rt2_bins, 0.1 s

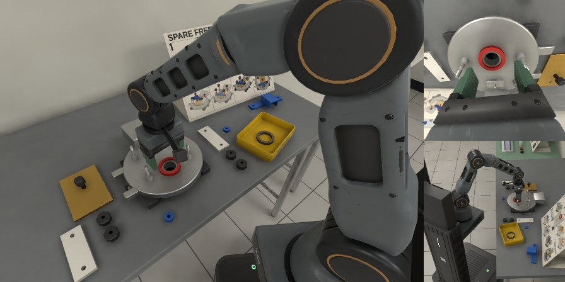R 391 -274 98, 1 -1 -100, 78 63 0, 71. Base. Camera 311 108 529, -8 -70 -71, -100 9 2

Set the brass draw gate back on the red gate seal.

0 144 129 136 128 128 153 157 128 128 128
